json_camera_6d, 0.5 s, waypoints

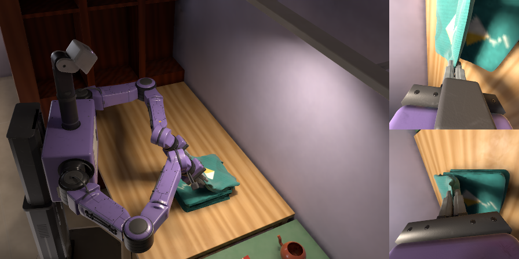R 36 208 1600, 48 44 75, -74 67 8, 7. L -33 119 1696, 49 45 75, -74 67 8, 7. Base. Camera 2119, 8 -76 -64
{"right": {"position": [0.036, 0.208, 1.600], "rotation": [0.465, 0.599, -0.652, -0.741, 0.667, 0.084], "gripper": 0.007}, "left": {"position": [-0.033, 0.119, 1.696], "rotation": [0.465, 0.595, -0.655, -0.740, 0.668, 0.081], "gripper": 0.007}, "base": [0.000, 0.000, 0.000]}

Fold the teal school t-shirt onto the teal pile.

{"right": {"position": [0.012, 0.236, 1.607], "rotation": [0.468, 0.597, -0.652, -0.727, 0.679, 0.100], "gripper": 0.006}, "left": {"position": [-0.056, 0.146, 1.703], "rotation": [0.464, 0.601, -0.651, -0.729, 0.676, 0.104], "gripper": 0.005}, "base": [0.000, 0.000, 0.000]}
